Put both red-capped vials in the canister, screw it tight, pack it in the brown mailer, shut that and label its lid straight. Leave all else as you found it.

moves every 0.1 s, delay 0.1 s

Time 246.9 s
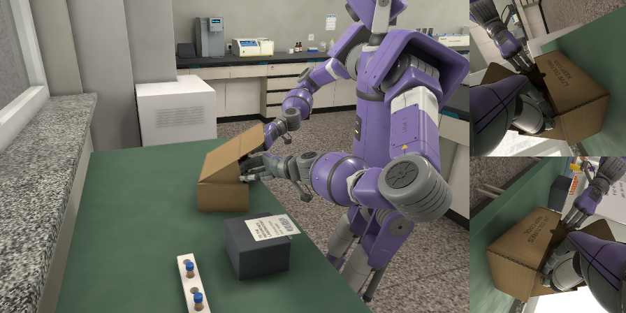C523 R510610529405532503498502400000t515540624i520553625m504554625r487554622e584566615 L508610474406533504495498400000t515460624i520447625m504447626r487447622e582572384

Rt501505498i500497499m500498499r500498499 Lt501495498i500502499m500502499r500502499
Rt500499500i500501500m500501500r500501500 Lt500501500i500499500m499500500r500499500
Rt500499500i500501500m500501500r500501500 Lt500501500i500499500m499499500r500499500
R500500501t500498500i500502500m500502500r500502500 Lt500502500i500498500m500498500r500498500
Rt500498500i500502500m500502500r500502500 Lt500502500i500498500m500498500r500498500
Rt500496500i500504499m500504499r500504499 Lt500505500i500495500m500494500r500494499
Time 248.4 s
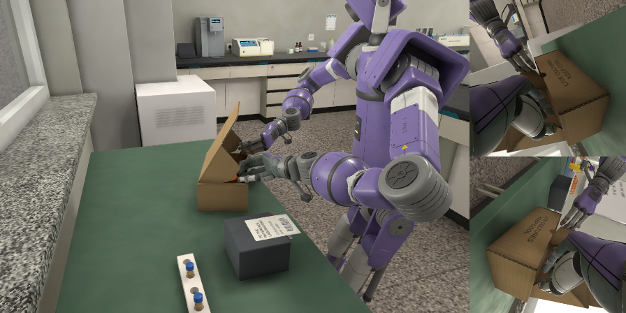C523 R511609529405532503498501400012t515533625i521560626m504560625r487561622e585565616 L509609474406533504495499400012t515467624i521440625m503439625r487439622e583571383

hold
hold
R499500500
B499500500
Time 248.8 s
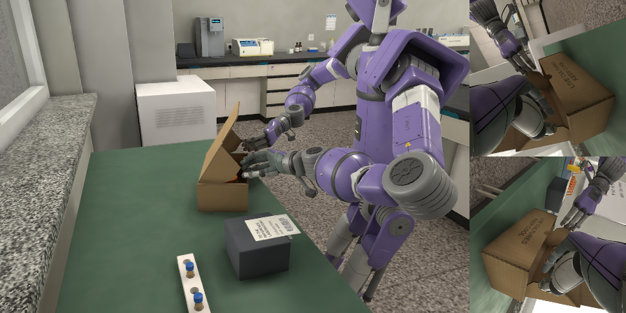C523 R513607529405532503497501400012t515533625i521560626m504560625r487561622e586564616 L511607474406533504495499400012t515467624i521440625m503439625r487439622e583570382

B491500499
B476500498
B461500498
B451500497
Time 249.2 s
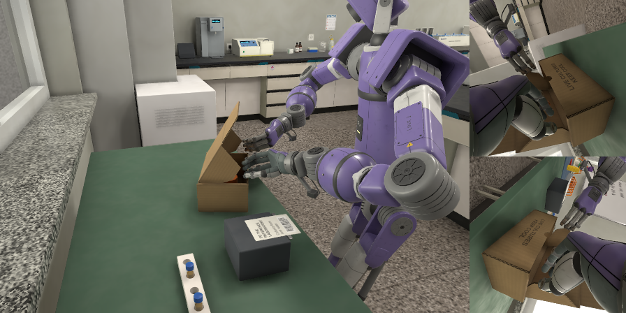C523 R516607529406533503497501400012t515533625i521560626m504560625r487561622e590564616 L514607474406533504495499400012t515467624i521440625m503439625r487439622e587570382

B450501497
B457501497
B472500498
B489500499
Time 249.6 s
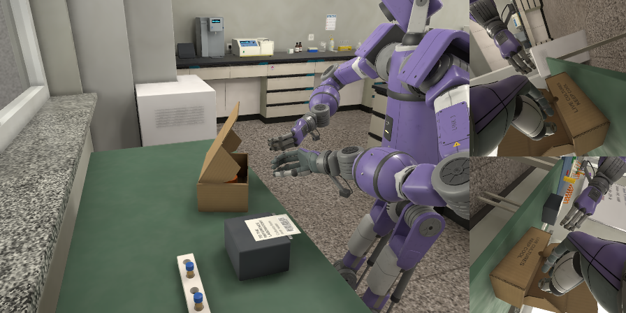C523 R538607529405532504496501400012t515533625i521560626m504560625r487561622e611564616 L536607474405532505494499400012t515467624i521440625m503439625r487439622e606570382

hold
hold
hold
hold
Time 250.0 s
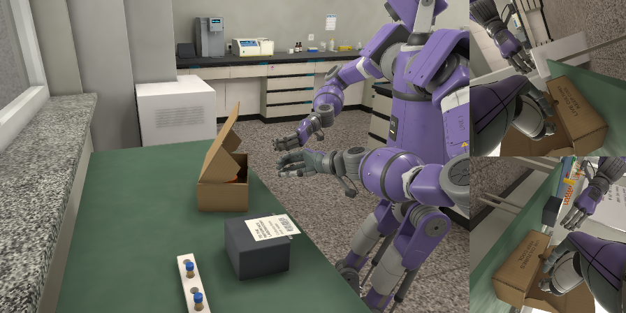C523 R540607529405532504496501400012t515533625i521560626m504560625r487561622e614564616 L537607474406533505494499400012t515467624i521440625m503439625r487439622e609570381

hold
hold
hold
hold
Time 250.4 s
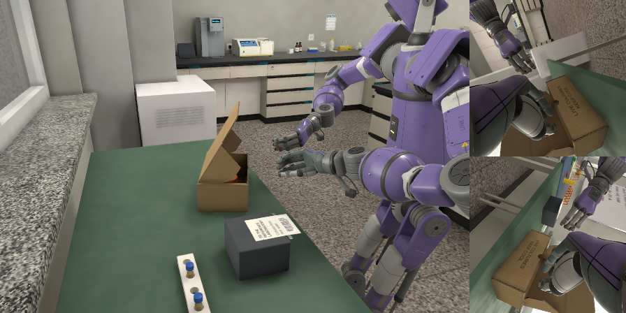C523 R540607529405532504496501400012t515533625i521560626m504560625r487561622e614564616 L538607474406533505494499400012t515467624i521440625m503439625r487439622e609570381

hold
R494494504501500498500t500497500i500503500m500503500r500502500 L498495503502497498500t500504500i500496500m501497500r500496500
R486488509502501496500t500492500i500508500m500508500r500508500 L495489506504494496500t500505500i500495500m501495500r500495500
R475479515503502494500t500487500i500513500m500513500r500513500 L491480510507489492500
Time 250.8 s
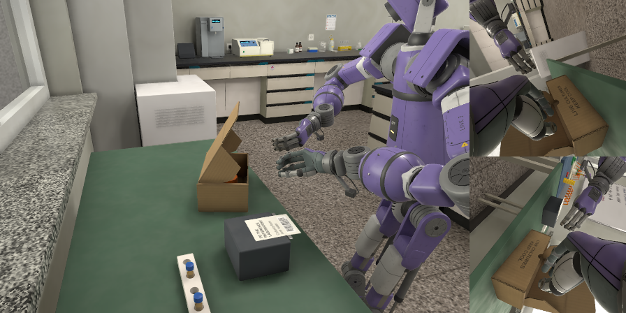C523 R539606530406533504496502400013t515533625i521561626m504561625r487562622e614563616 L537606475406534504496500400013t515467624i521439625m504439625r487438622e608570382

R467472521504502492500t500488500i500512500m500512500 L488474514510485489500
R461466524504502490500r500507499 L486468517512482487500
R459465525504503489500 L485467518512481486500
R460464525505503489500 L486468517512481486500
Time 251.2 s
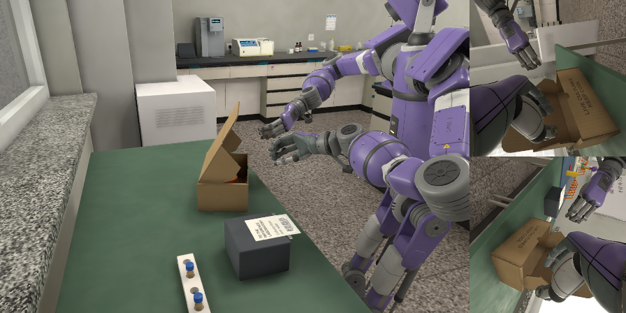C523 R527595538410543509494508401040t515520625i521574626m504575625r487574622e609551618 L533596480413548491517512402022t515471624i521435625m504434625r487434622e598574388

R459463525505503488500 L485467517512481486500
R458463525505503488500 L485466516513480486500e456502544
R457462525504503489500 L484465517513480485500e457497548
R459465524503503489500 L483466516512480485500e461493550
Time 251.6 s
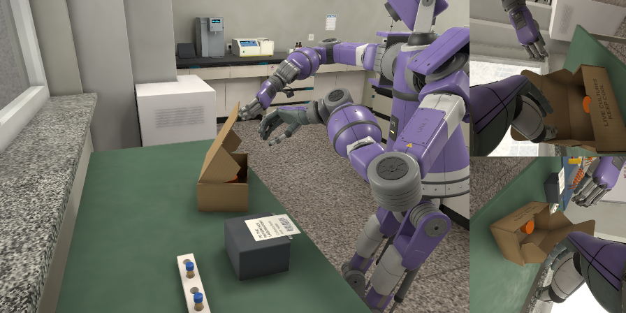C523 R509581549419556516492517402042t515519625i521575626m504575625r487575621e601535616 L527583486429567479547523415022t515471624i521435625m504434625r487434622e581578405

R459468521501502489500 L483465516513480486500
R463484508498502489500 L483466516513479486500
R467502493495502490500 L483466516513480485500
R472521480493503490500 L483468516512480485500
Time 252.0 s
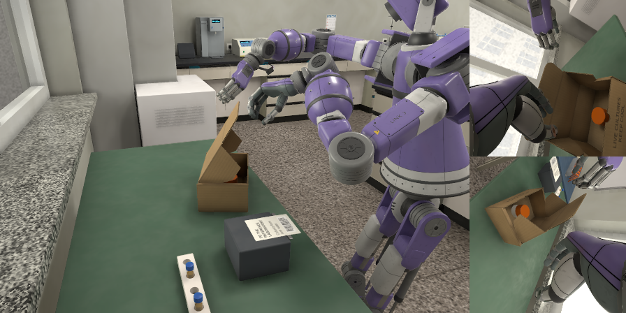C523 R493569557429568520492520402042t515519625i521575626m504575625r487575621e589526608 L521569493453585476574524438022t515471624i521435625m504434625r487434622e566573427

R475534470492503491500e467511471 L483470516512480486500e479467536
R477542464492503491500 L481477518513480486500e482462526
R477543462492503491500 L478486520513480486500e486465521
R478543463492502491500 L478497521512481487500e491472520
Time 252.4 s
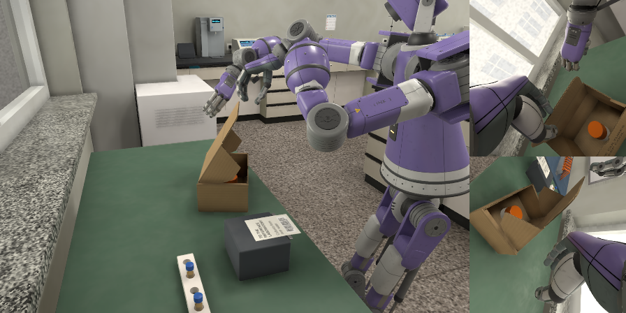C523 R482582546441579514490510401042t515519625i521575626m504575625r487575621e575531596 L515557501480597483593513466022t515471624i521435625m504434625r487434622e557560443

R477543464492502491500 L478503522511482488500e494476518
R477541465493503492500 L481505518510486491500e497482514
R479539466493503492500 L487506512507491494500e498490509
R484529473494502494500 L493503505504495497500
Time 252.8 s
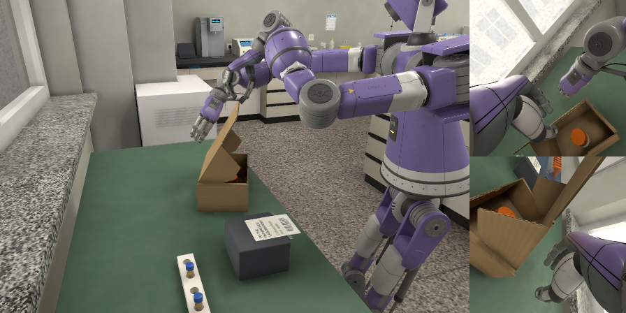C523 R472601530453588506487500401042t515519625i521575626m504575625r487575621e563544576 L507557510501600496600499492022t515471624i521435625m504434625r487434622e554550451

R490521482496501496500
R494510492 L500499501
hold
R499501501
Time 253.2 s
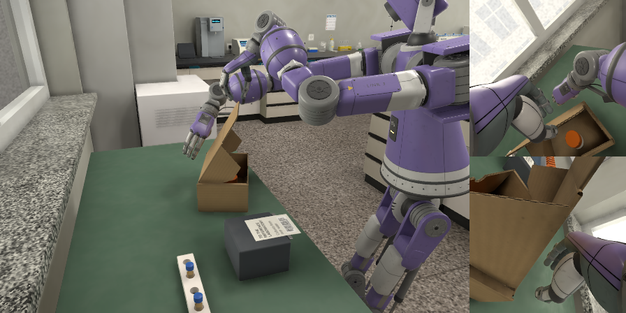C523 R468610521459591501486495401042t515519625i521575626m504575625r487575621e558552557 L505558512504600500600496497022t515471624i521435625m504434625r487434622e553549452

hold
hold
L502509499e500502493
L507519500e501504487
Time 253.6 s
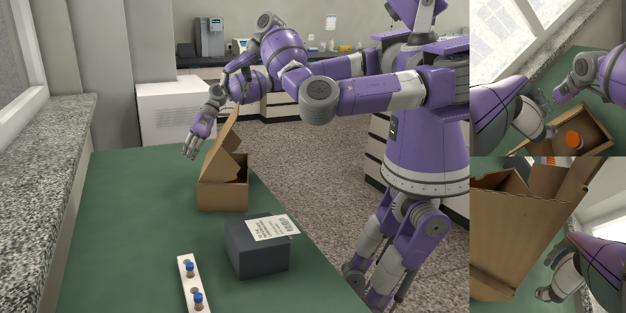C523 R468610521459591501485495401042t515519625i521575626m504575625r487575621e558552556 L505558512504600500600496497022t515471624i521435625m504434625r487434622e553549452

L517524499e501506482
L526524499e501504479
L530526499e501503479
R500500500 L530526499e502501481
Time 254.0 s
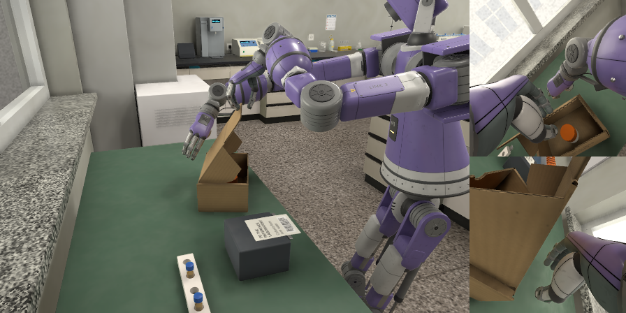C523 R468611521459591501485495401042t515519625i521575626m504575625r487575621e558552556 L512567512503600500600497497022t515471624i521435625m504434625r487434622e554551445

R501503497500500501500 L529529499e502500482
R503507492500500503500 L527531499e503505487
R505511489500500505500 L525534499500500501500m499501500e504514490
R505510487500500506500 L522536499500501503500
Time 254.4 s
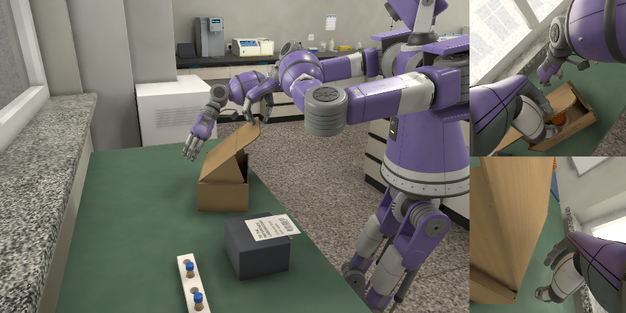C523 R468612520457590502485495401042t515519625i521575626m504575625r487575621e559553558 L524579511503600500600497497022t515471624i521435625m504434625r487434622e555552438

R506510489500500505500 L519537499500500505500
R505508491500500504500 L517537499500500506500m500500501
R505506495 L513535499500500506500m500499501
R504503498500500501500 L509533500500500506500
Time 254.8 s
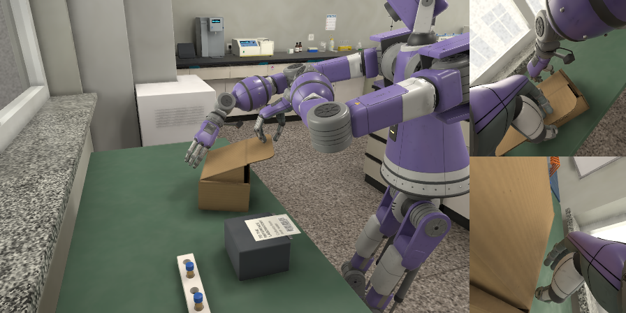C523 R470616515451587502486494401042t515519625i521575626m504575625r487575621e561555564 L532595511496600500600504496021t515472624i521435625m504436625r487434622e558561435

R502501500 L506527500500500505500
L505523500500500504500e505510498
L503513500
L501505500
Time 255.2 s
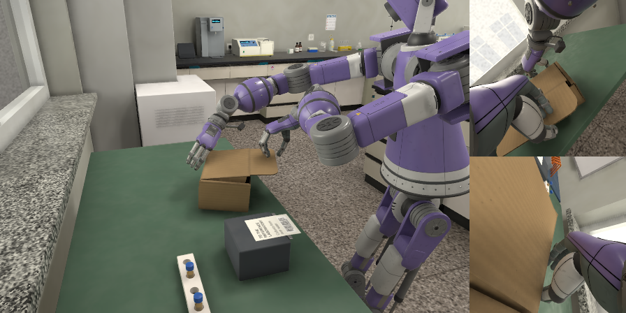C523 R471617515450587502486494401042t515519625i521575626m504575625r487575621e561555565 L535607511488599500599512496022t515472624i521435625m504435625r487434622e560568434

Lm501499500
hold
hold
Lm500499501
hold
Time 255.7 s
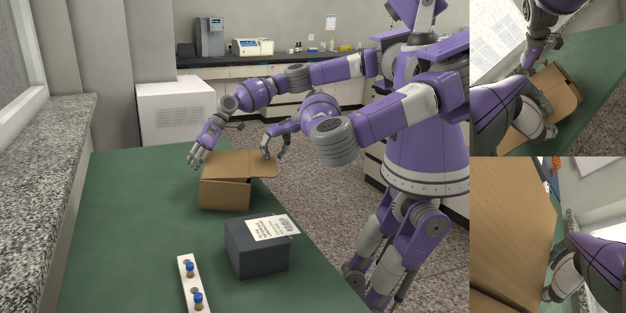C523 R471617514450587502486494401042t515519625i521575626m504575625r487575621e561555565 L535608511488599500599512496022t515472624i521435625m505434625r487434622e561568434

L499500501
hold
hold
hold
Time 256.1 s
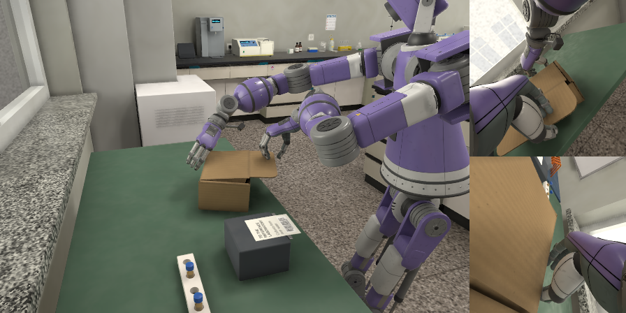C523 R471617514450587502486494401042t515519625i521575626m504575625r487575621e561555565 L535608511488599500599512496022t515472624i521435625m504434626r487434622e561568434

R501498500500500505500
R503496500501500511500 Lm500501499
R504494501501500516500
R505494501500500517500
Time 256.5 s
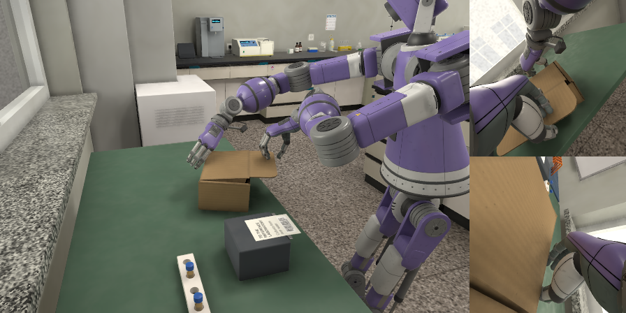C523 R471615514441581503486493401042t515519625i521575626m504575625r487575621e562554569 L535608511488599500599512496022t515472624i521435625m504434625r487434622e561568434

R503498500500500512500 L499501500500500502500
R500502499500500507500 L498502500500500503500
R498505499 L498502500500500503500
R498506501 L497502500500500503500m499500500
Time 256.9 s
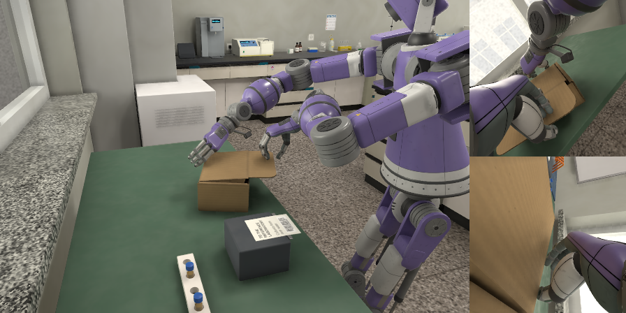C523 R472614514429571503487491401042t515519625i521575626m504575625r487575621e564553575 L534608511485599500599515496022t515472624i521435625m504435625r487434622e561568434

R498503501
L500501499500500501500
L500500499i501499501m500500501
hold
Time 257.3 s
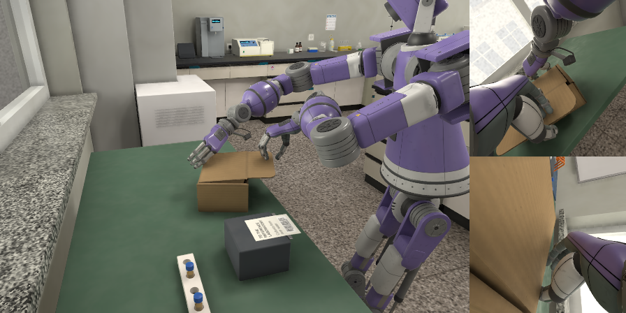C523 R471616515429571503487491401042t515519625i521575626m504575625r487575621e564555575 L534608511483598500598517496022t515472624i521435625m503435625r487434622e561569434

hold
hold
L501505500501500504500t500496500i499506499m500504500r500505500
L502511500501500508500
L503515500500500511500t500498500i500502499m500501499
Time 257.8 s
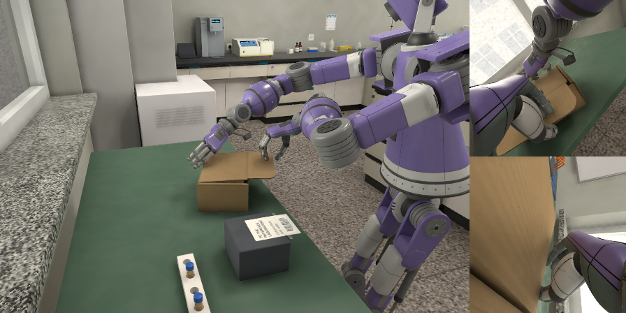C523 R471616515429571503487491401042t515519625i521575626m504575625r487575621e564555575 L534610511479598501598521496018t515470624i521437625m504437626r487436622e561569434

L503515500500500513500t501492498i500505499m501503499
L502516500501500515500t502484495i500509497m501506498
L501515500501500516500t503476490i499514495m501508497e505509503
Re499498500 L499515499500500518500t502484494i499509497m500505498r500505500e504509506
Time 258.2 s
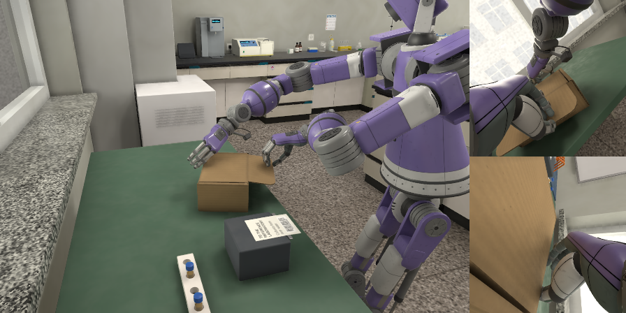C523 R471615515429571503487491401042t515519625i521575626m504575625r487575621e564555575 L534616511460592502592540497001t516459622i521445623m504441624r487439622e564574435

L498514500500500519500t501494498i500503499r500506500e505511507
L497516500501500519500t501497499i500502500m500499501e507514508
R500501499500500498500 L495515500501500519500t501500500i500500501r501496500
R500501500500500494500 L493514500501500519500t500502501m500498502r500502500e511517507
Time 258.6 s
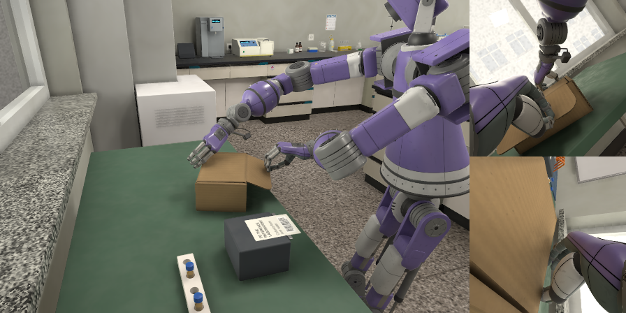C523 R471615515429571503487491401042t513519625i521575626m504575625r487575621e564555574 L533621511437577503577563497000t516456621i521446623m504444623r487444622e566578438

R500501500500500490500t503499499 L492513500501500519500t500504502i500497501m500498501r500496500e514520506
R499502500499500488500 L491512499500500518500t500504502i500498501m500499501r500505500e516521505
R499502500499500487500t504499500 L490510500500500518500t500508503i500494502m500497501r500496500e516521506
R500502500500501488500 L489504500501500516500t500509502i500495501e514517505
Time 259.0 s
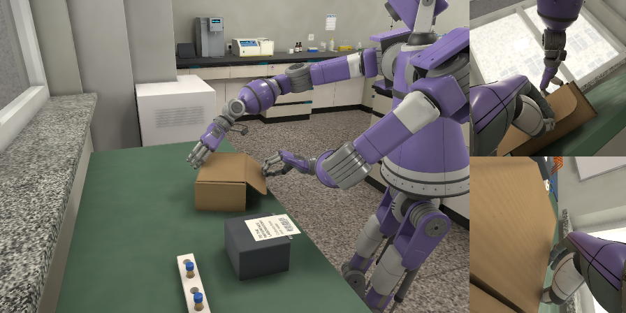C523 R471616515440580502487492401042t513518624i521575626m504575625r487575621e563556571 L529625511418557503557582497003t515461623i521444625m504442625r487444622e571586440

R500501500500501490500t504500501 L489498500501500513500t500509502e511512502
Rt505500500 L491492499500500510500e508508499
R501501499i501501500 L493486500500500507500e506504497
L492482499500500506500t501497500e501499496
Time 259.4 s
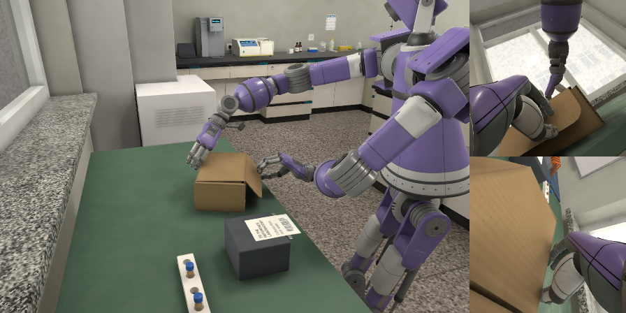C523 R471617515450586502485494401042t514518624i521575626m504575625r487575621e561555566 L526623511410543504542591498019t514474626i521439625m504440625r487439622e576592441

L490480500501500506500t502494499e495495498
L488479500501500506500t502493499
L487479500500499505500t502492499
L486479500500499504500t502493499
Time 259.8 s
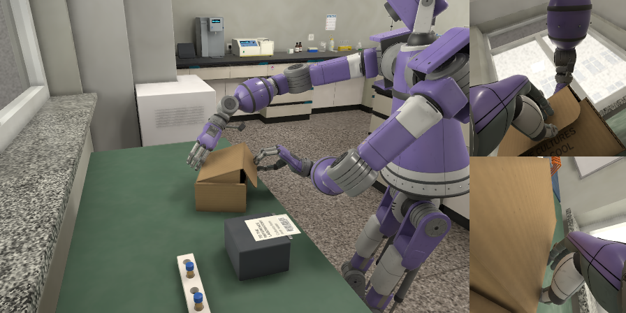C523 R471617514450586502486494401043t516518624i522576626m504575625r487575621e561555566 L522615511406535504535594498016t514471625i521439625m504440625r487439622e575591440

Rt503501501i499499500 L484481501500500504500t502494499
L482485501500500501500
L481488500500500497500t501497499
Rt502501500 L485493500500500490500t501498499e491488494
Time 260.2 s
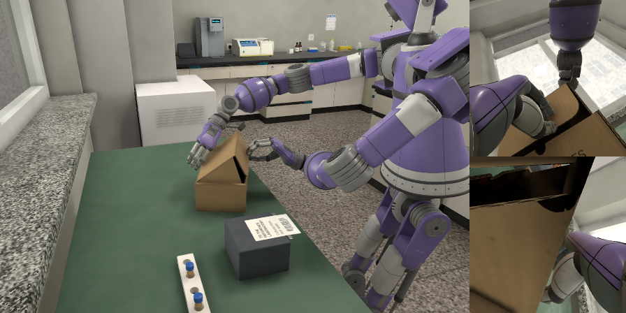C523 R471617514450586502485494401043t516517625i521575625m504575625r487575621e561555566 L516607512406533504533595498011t515465624i521439625m504440625r487439622e572588440

L489496500500500485500
Rt502501500 L493498500500500483500t500501500
L495498500499500485500t499503501i501499501
Rt502501500 L497499500499500491500i501498501
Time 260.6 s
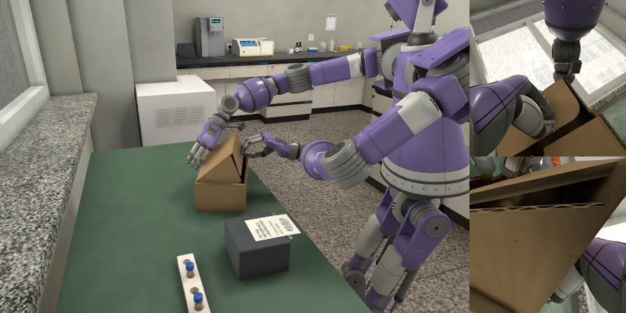C523 R471617514450586502485494401042t516518625i521575625m504575625r487575621e561555566 L512606512414551504551586498009t516464624i520441625m504440625r487439622e570584437

Rt501501500
hold
Li500497501
hold
R499500501500501503500 L499501500500500497500i500496501
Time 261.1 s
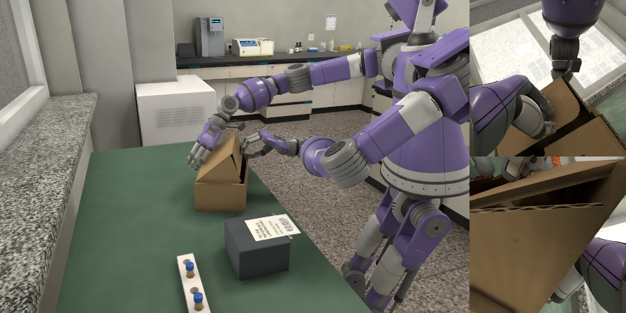C523 R472617514450586502485494401042t515518625i521575625m504575625r487575621e561555566 L512606512417556503556583498011t515467625i521441625m504440625r487439622e569583436

R499500501500502507500 L498501500500501494500
R500501501501502511500t502501499 L498501500500501492500
R500500501501502514500 L499501500499501491500
R500500501501502515500 L498501500499501491500e496493498
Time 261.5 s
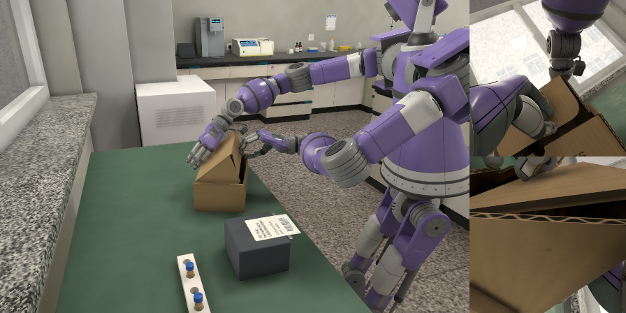C523 R471616515440580504484493402041t515520624i521575625m504575625r487575621e562555570 L512607512423563504563577497012t515467625i521439625m504440625r487439622e569582434

R501500500500501516500t502499500e500485508 L498500500499501491500
R502500498500499515500 L498500500500501491500
R502502499501499515500t501499501 L498500500500501491500m499497501
R502503500501500514500t501499501 L499500500500500494500m499494502
